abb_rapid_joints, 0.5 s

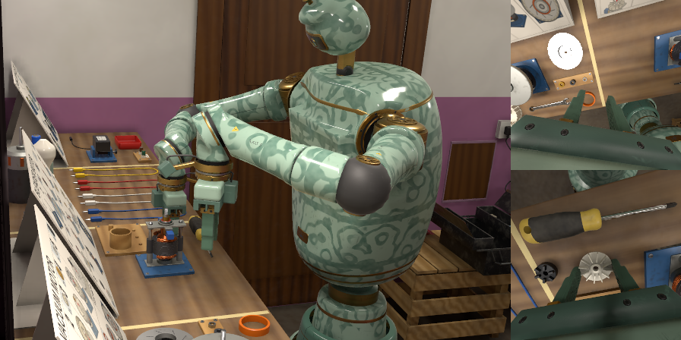R joints 75 38 -82 111 105 -110 108, 441 -143 14, 1 0 -100, 0 100 0, 56. L joints 101 54 -83 112 134 -120 -107, 463 247 170, 0 0 -100, -44 -90 0, 39. Torso joints 278. Base. Camera 829 1399 682, -35 -89 -30, -94 34 7
T_ROB_R: MoveAbsJ [75.3,37.6,-81.5,111.3,104.6,-110.0,107.8], vmax, fine, tool0;
T_ROB_R: g_MoveTo 56.1;
T_ROB_L: MoveAbsJ [100.7,53.6,-83.1,112.3,134.0,-119.8,-106.7], vmax, fine, tool0;
T_ROB_L: g_MoveTo 38.8;
Set_torso [278.1];
Set_base [0.0,0.0,0.0];

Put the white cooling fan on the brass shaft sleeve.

T_ROB_R: MoveAbsJ [83.1,35.8,-82.2,112.1,113.6,-113.6,113.7], vmax, fine, tool0;
T_ROB_R: g_MoveTo 50.9;
T_ROB_L: MoveAbsJ [100.7,53.7,-83.1,112.2,134.0,-119.8,-106.8], vmax, fine, tool0;
